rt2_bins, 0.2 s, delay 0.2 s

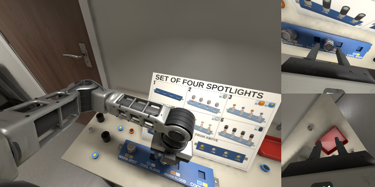R 500 -481 93, 0 0 -100, -53 -85 0, 44. L 284 -24 68, -1 0 -100, -5 -100 0, 55. Base. Camera 121 22 506, 71 20 -67, 27 -96 0

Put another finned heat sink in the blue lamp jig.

0 128 128 128 128 128 128 153 128 128 126 128 128 128 128 128 128 128
